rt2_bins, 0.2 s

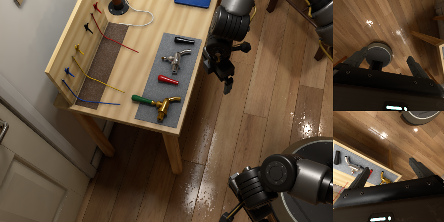R 361 -470 166, 0 0 -100, 0 100 0, 110. L 522 -79 227, 0 0 -100, 0 -100 0, 110. Camera 711 5 1231, -13 -39 -91, -87 48 -8

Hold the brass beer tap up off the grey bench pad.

0 128 127 114 128 128 128 0 128 128 115 128 128 128 0
